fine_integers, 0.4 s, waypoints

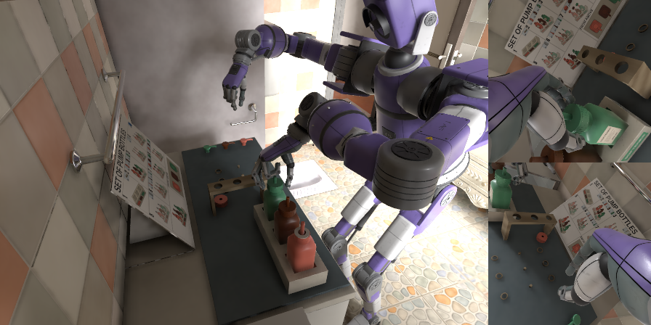R 394 -361 1066, 0 0 -100, 84 54 0, 10, tips 15 29 124, 15 65 125, 6 43 74, -10 40 65. L 442 2 990, 12 26 -96, -91 41 0, 53, tips 14 -12 124, 24 -80 126, 6 -79 125, -10 -41 59. Base. Camera 744 548 1497, -30 -76 -57, -92 40 -5
39400,-36100,106560,14994,27588,-55,994,1494,2910,12422,1529,6485,12511,617,4322,7421,-977,4048,6550,44207,232,99011,-15671,24246,2280,5295,1438,-1191,12447,2413,-8023,12575,590,-7949,12516,-994,-4121,5922,0,0,0

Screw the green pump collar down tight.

39401,-36104,106557,14994,27589,-55,1002,1496,2918,12422,1515,6459,12503,652,4341,7384,-976,4068,6584,44290,294,99075,-23993,19194,1187,5571,1542,-1175,12448,2411,-8154,12569,587,-8172,12511,-994,-4021,6522,-16,-8,0
